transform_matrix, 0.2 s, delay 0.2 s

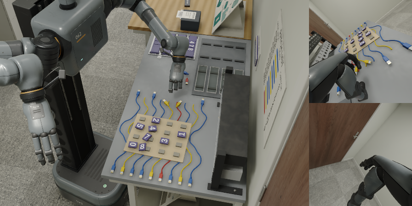R 359 -518 482, 0 0 -100, 71 -71 0, 96, tips 17 -13 122, 29 106 123, 6 107 125, -18 107 121. L 406 239 54, 0 4 -100, -33 94 4, 23, tips 17 -19 108, 26 -74 109, 6 -44 74, -13 -40 67. Base. Camera 902 -933 1296, -31 61 -73, 89 45 -1
right matrix: 0.708 0.707 -0.004 0.359 0.707 -0.708 -0.005 -0.518 -0.007 0.000 -1.000 0.482; gripper: 0.096; thumb: 0.017 -0.013 0.122; index: 0.029 0.106 0.123; middle: 0.006 0.107 0.125; ring: -0.018 0.107 0.121
left matrix: -0.942 -0.335 0.002 0.406 -0.334 0.942 0.041 0.239 -0.015 0.039 -0.999 0.054; gripper: 0.023; thumb: 0.017 -0.019 0.108; index: 0.026 -0.074 0.109; middle: 0.006 -0.044 0.074; ring: -0.013 -0.040 0.067
base: 0.000 0.000 0.000

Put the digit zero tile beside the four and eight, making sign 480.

right matrix: 0.708 0.707 -0.005 0.359 0.707 -0.708 -0.004 -0.518 -0.006 -0.001 -1.000 0.482
left matrix: -0.989 0.148 0.014 0.420 0.148 0.989 0.019 0.115 -0.011 0.021 -1.000 0.054; index: 0.026 -0.073 0.109
